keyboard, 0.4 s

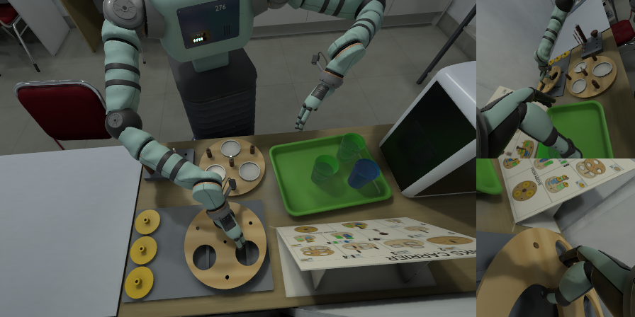R -42 724 170, -2 100 -7, 56 -5 -83, 32, tips 12 18 103, 20 64 104, 6 61 104. L 194 553 490, 0 100 0, 65 0 76, 81, tips 13 10 103, 18 -89 104, 3 -89 105. Base. Camera 756, -4 85 53, 100 4 0

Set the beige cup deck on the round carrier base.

R> a7 r59 w28 k3 j1 x16 thumb 1 4 -2 index -1 -3 -1 middle 0 -2 -1
